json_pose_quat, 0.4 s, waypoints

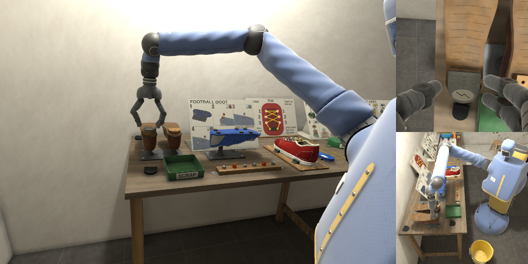R 909 -182 978, 5 1 -100, -72 -69 -4, 63, tips 0 -43 176, 15 43 178, -15 43 178. Base. Camera 273 539 1235, 44 -85 -30, -88 -47 5
{"arm": {"position": [0.909, -0.182, 0.978], "rotation": [0.012, -0.919, 0.392, -0.021], "gripper": 0.063, "thumb": [0.000, -0.043, 0.176], "index": [0.015, 0.043, 0.178], "middle": [-0.015, 0.043, 0.178]}, "base": [0.000, 0.000, 0.000]}

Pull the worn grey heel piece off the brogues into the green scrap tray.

{"arm": {"position": [0.908, -0.183, 0.961], "rotation": [-0.002, -0.920, 0.392, -0.002], "gripper": 0.069, "thumb": [0.000, -0.047, 0.177], "index": [0.015, 0.045, 0.178], "middle": [-0.015, 0.045, 0.178]}, "base": [0.000, 0.000, -0.001]}
